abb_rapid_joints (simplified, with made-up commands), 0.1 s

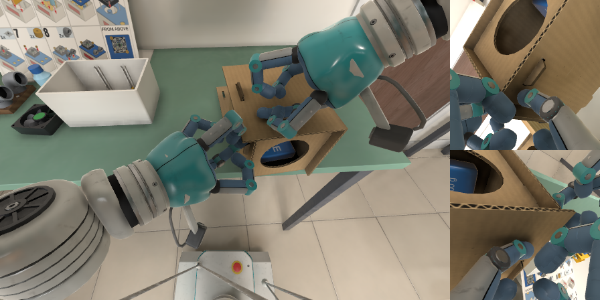R joints 104 39 -131 126 -9 -20 106, 337 -55 152, 14 60 -79, 18 76 62, 4, tips 0 2 122, 19 0 91, 0 19 91, -19 0 91. L joints 19 33 -77 121 -43 -37 62, 305 -23 127, 63 -75 -22, -2 27 -96, 6, tips 0 0 123, 19 0 91, 0 -20 91, -19 0 91. Torso joints 539. Base. Head 0 54. Camera 149 0 323, 58 0 -81, 0 -100 0
T_ROB_R: MoveAbsJ [103.6,38.8,-131.3,126.4,-9.5,-19.6,106.1], v10, fine, tool0;
T_ROB_R: g_MoveTo 4.0;
T_ROB_R: Set_thumb [0.0,1.8,121.9];
T_ROB_R: Set_index [19.2,0.0,91.0];
T_ROB_R: Set_middle [0.0,19.1,91.2];
T_ROB_R: Set_ring [-19.2,0.0,91.2];
T_ROB_L: MoveAbsJ [18.8,33.0,-77.5,120.5,-43.2,-37.0,62.4], v10, fine, tool0;
T_ROB_L: g_MoveTo 6.2;
T_ROB_L: Set_thumb [0.0,0.1,123.3];
T_ROB_L: Set_index [19.2,0.0,91.1];
T_ROB_L: Set_middle [0.0,-19.5,91.2];
T_ROB_L: Set_ring [-19.3,0.0,90.6];
Set_torso [538.8];
Set_base [0.0,0.0,0.0];
Set_head [0.1,54.4];

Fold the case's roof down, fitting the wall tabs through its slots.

T_ROB_R: MoveAbsJ [103.5,38.8,-131.4,126.2,-9.5,-19.5,106.1], v20, fine, tool0;
T_ROB_R: g_MoveTo 14.3;
T_ROB_R: Set_thumb [0.0,-9.2,127.9];
T_ROB_R: Set_index [19.8,0.0,90.9];
T_ROB_R: Set_middle [0.0,19.0,91.2];
T_ROB_R: Set_ring [-19.3,0.0,91.1];
T_ROB_L: MoveAbsJ [18.9,32.9,-77.5,120.5,-43.1,-37.1,62.4], v10, fine, tool0;
T_ROB_L: g_MoveTo 6.0;
T_ROB_L: Set_thumb [0.0,0.3,123.2];
T_ROB_L: Set_index [18.5,0.0,91.9];
T_ROB_L: Set_middle [0.0,-19.6,91.4];
T_ROB_L: Set_ring [-19.1,0.0,91.0];
Set_base [0.1,0.0,0.0];
